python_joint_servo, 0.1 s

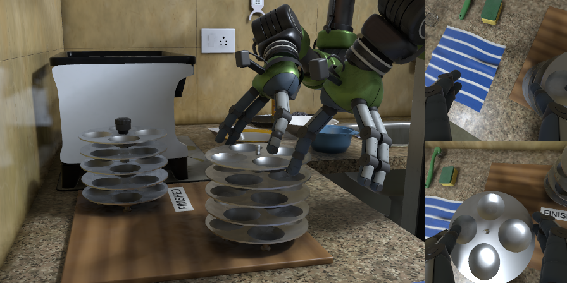R joints -41 7 105 28 -64 107, 495 169 1022, 51 21 -84, 22 -97 -11, 123, tips 0 -70 145, 12 69 146, -12 70 147. L joints 28 -10 127 38 -100 80, 447 342 1016, 38 23 -90, 26 -96 -14, 120, tips 0 69 145, 12 -68 147, -12 -68 147. Torso joints 735. Camera 769 871 1188, -28 -93 -22, -96 29 0
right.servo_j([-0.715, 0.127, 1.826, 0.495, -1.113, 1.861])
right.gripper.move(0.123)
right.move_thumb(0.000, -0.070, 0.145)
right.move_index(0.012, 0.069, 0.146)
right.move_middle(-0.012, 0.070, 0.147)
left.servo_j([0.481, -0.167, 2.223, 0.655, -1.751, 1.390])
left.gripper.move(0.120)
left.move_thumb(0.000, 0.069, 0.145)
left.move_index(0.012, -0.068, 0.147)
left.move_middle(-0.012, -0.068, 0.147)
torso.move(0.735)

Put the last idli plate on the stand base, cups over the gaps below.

right.servo_j([-0.706, 0.119, 1.831, 0.508, -1.112, 1.851])
right.gripper.move(0.107)
right.move_thumb(0.000, -0.071, 0.145)
right.move_index(0.012, 0.070, 0.146)
right.move_middle(-0.012, 0.053, 0.151)
left.servo_j([0.486, -0.166, 2.218, 0.665, -1.752, 1.384])
left.gripper.move(0.126)
left.move_thumb(0.000, 0.080, 0.141)
